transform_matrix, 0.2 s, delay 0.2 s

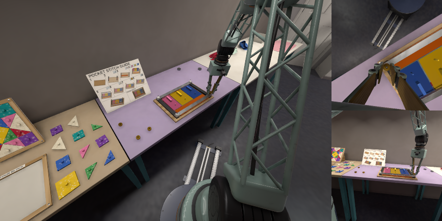R 742 -351 77, -1 0 -100, 25 97 0, 25. Base. Head -13 48. Camera 57 192 705, 66 -15 -74, -23 -97 0
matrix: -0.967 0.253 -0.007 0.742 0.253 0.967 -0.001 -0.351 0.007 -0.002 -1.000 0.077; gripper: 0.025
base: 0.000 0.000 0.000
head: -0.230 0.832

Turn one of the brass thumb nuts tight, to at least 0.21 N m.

matrix: -0.967 0.253 -0.005 0.743 0.253 0.967 0.000 -0.350 0.005 -0.002 -1.000 0.078; gripper: 0.040
